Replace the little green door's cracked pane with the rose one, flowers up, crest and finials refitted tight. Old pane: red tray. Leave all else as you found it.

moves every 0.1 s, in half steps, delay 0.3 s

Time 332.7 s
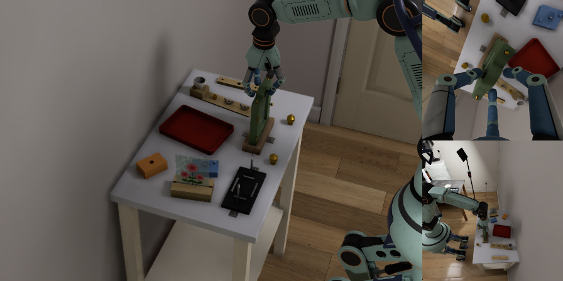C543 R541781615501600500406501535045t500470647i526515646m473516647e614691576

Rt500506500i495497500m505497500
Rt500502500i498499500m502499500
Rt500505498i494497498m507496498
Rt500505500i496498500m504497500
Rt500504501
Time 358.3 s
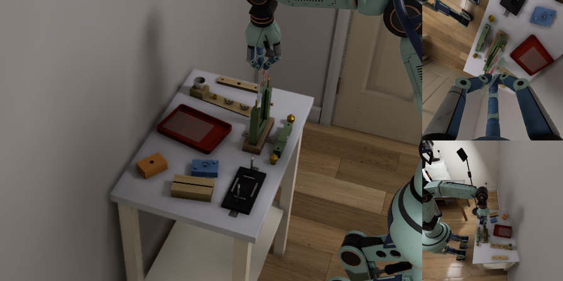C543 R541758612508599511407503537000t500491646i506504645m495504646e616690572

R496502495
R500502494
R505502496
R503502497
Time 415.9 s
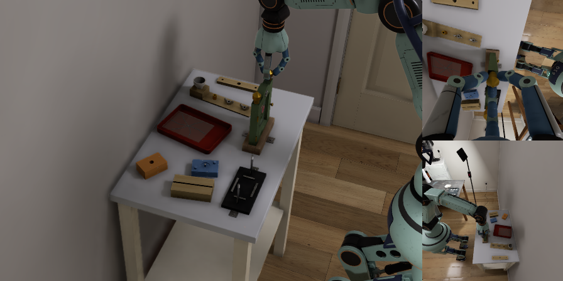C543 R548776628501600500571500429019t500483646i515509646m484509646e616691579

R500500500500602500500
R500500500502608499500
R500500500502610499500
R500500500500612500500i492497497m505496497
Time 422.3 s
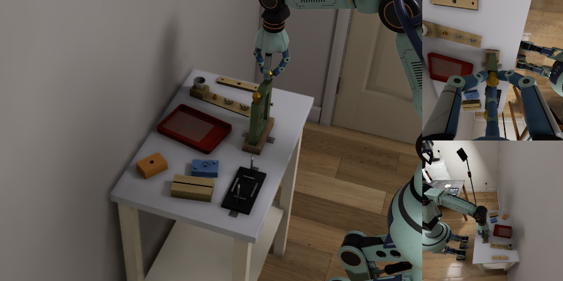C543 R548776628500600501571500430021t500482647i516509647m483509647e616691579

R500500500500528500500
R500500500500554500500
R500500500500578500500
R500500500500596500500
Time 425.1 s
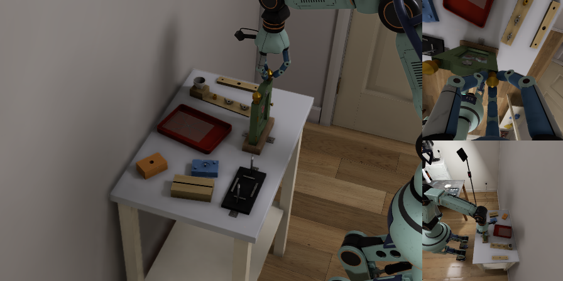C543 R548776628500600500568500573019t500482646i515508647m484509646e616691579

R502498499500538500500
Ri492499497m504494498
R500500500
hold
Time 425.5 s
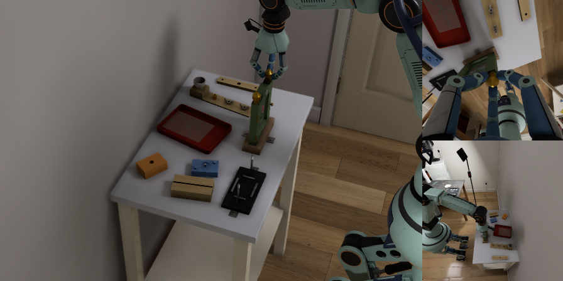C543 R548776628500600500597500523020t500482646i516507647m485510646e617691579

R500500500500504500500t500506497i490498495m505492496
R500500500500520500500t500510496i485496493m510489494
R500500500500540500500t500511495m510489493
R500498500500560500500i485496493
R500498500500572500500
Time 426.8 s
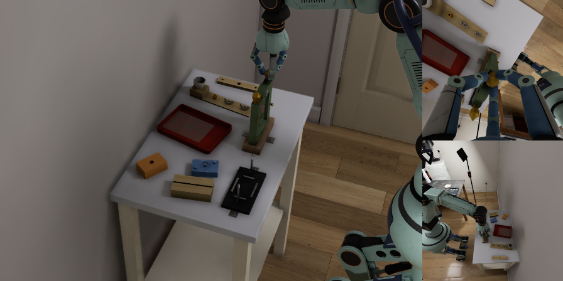C543 R548776628500600500590500456018t500483646i516506646m486511646e617691579

hold
hold
hold
Ri483502493m508484493
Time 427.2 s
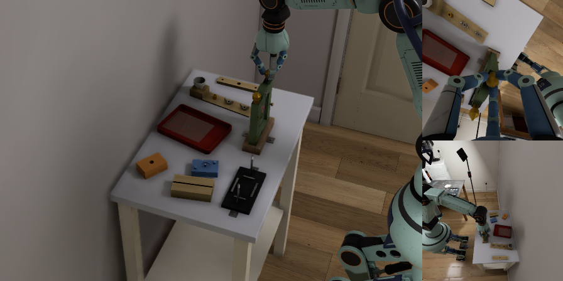C543 R548776628500600500590500456018t500483646i516506646m485510646e617691579

hold
hold
hold
hold
hold
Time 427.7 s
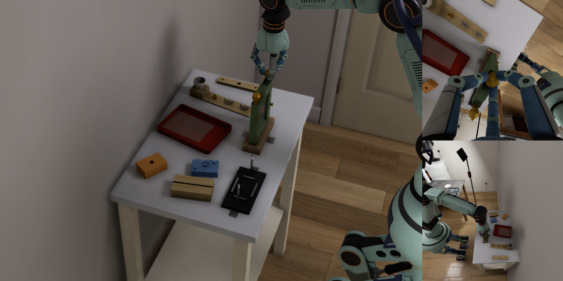C543 R548776628500600501590500456018t500483646i515507646m485510646e617691579

Rt500505498i492499497m505493497
Rt500501500i500499500m501500500
Rt500498500i502501500m498501500
Rt500496500i503502500m496502500
Rt500494500i504504500m495502500
Ri504504500m496501500
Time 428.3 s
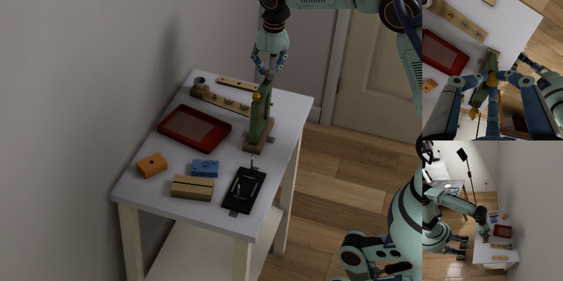C543 R548776628500600501590500456020t500482647i516508647m484510647e617691579

hold
hold
hold
hold
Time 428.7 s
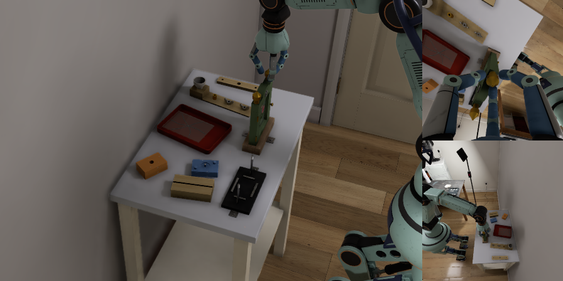C543 R548776628500600501590500456030t500477647i520511647m480512647e617691579

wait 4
R500490500
R500478500
R504462502
R511448504
R533442514500502500500
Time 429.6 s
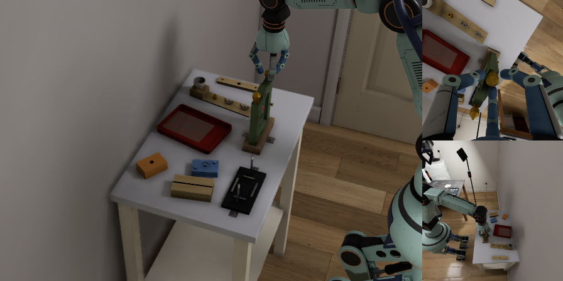C543 R548775628500600501590500456033t500476647i521512647m479512647e617691579

R555444524500504500500t500494500i505503500m495503500
R572450530500504500500t500486500i512507500m488507500
R579458532499506498500
R574468531500506497500i507504500
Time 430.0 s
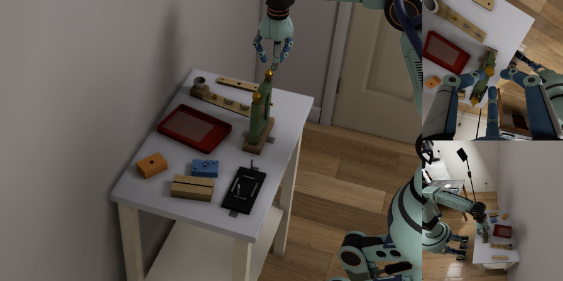C543 R551765629500600501589500455033t500476647i521512647m479512647e620689577

R565478529502506499500
R547488520
R527496513
R512498505
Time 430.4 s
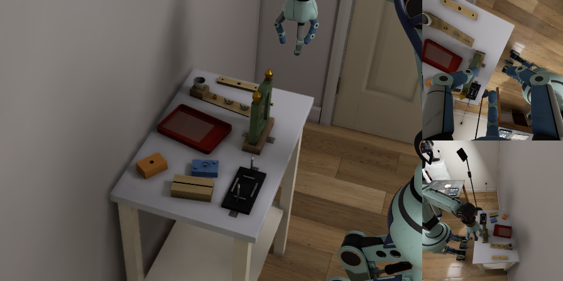C543 R568755636500600500587500452058t500462647i532519647m468518647e628685574

hold
R500500500
R498502501500502500500
hold
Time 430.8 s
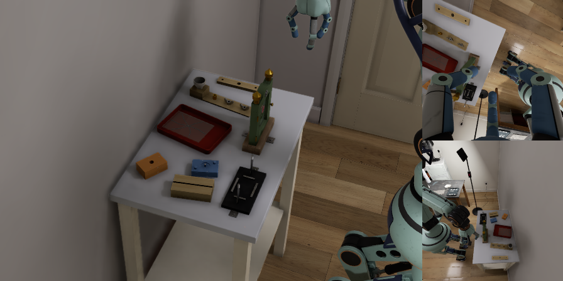C543 R575753639500600501587501450060t500462647i533519647m467519647e631684572

R500500500
hold
hold
hold
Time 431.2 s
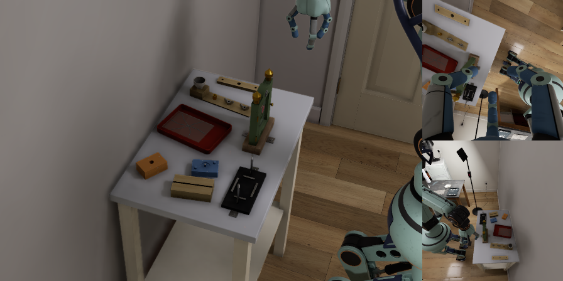C543 R575754639500600501586500450060t500462647i533519647m467519647e631684572

hold
hold
hold
hold
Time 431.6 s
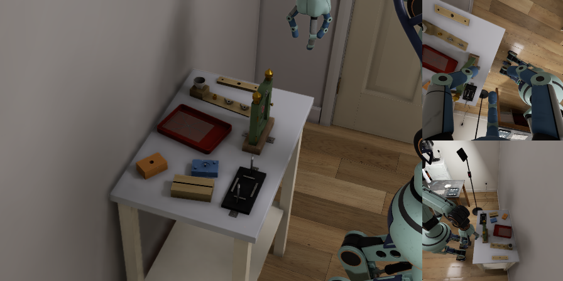C543 R575753639500600501586500450060t500462647i533519647m467519647e631684572

hold
hold
hold
hold
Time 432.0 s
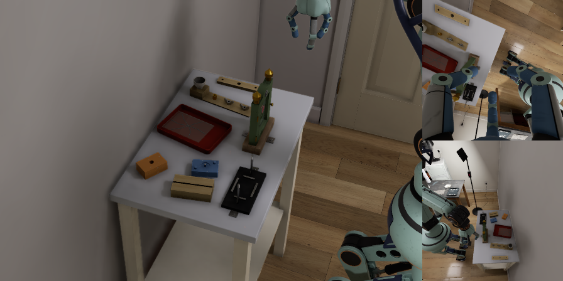C543 R575753639500600501586500450060t500462647i533519647m467519647e631684572

done
